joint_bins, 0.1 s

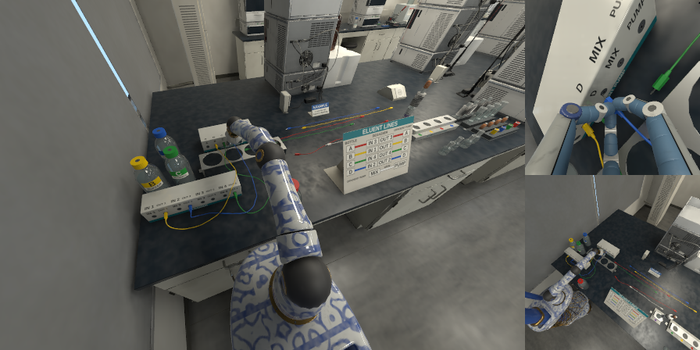R joints 11 72 34 41 -45 39 -161, 853 -6 71, 59 -2 -80, -80 1 -59, 1, tips 0 -4 139, 10 2 143, -11 3 142. Torso joints 496. Base. Camera 14 124 718, 62 -23 -75, -35 -94 0

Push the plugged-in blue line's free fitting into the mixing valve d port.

128 129 128 127 128 128 128 30 128 128 128 128 128 128 128 128 128 128 128 128 128
